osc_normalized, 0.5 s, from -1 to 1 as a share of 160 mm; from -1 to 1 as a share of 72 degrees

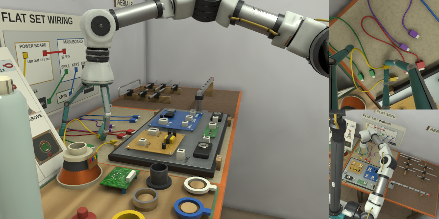R 723 87 764, 5 3 -100, -89 -45 -6, 69, tips 0 -96 198, 7 4 202, -12 14 202. Base. Camera 321 669 1042, 32 -90 -29, -94 -33 1

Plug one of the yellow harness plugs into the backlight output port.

[0.004, 0.000, 0.000, -0.001, -0.006, 0.000, 0.26, 0.000, -0.016, -0.003, 0.049, 0.013, 0.006, -0.027, 0.012, 0.011, 0.000, 0.000, 0.000]
